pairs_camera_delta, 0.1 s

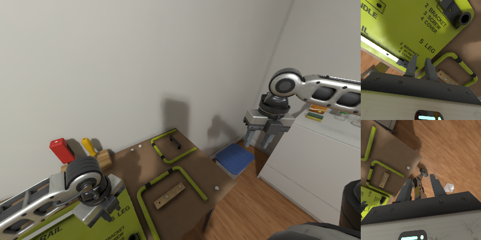R 258 81 412, 0 83 55, 99 6 -8, 46. L -218 298 388, 0 84 55, 43 -49 76, 22. Base. Head -26 34. Camera 561, 0 -83 -55

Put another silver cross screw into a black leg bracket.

R: position x=+0 y=+0 z=+0 rotation rx=-0.1 ry=-0.1 rz=+0.1 | L: position x=+57 y=-12 z=+27 rotation rx=+0.5 ry=+8.2 rz=+4.8 | base forward=+0 left=+0 turn_left=+0.0
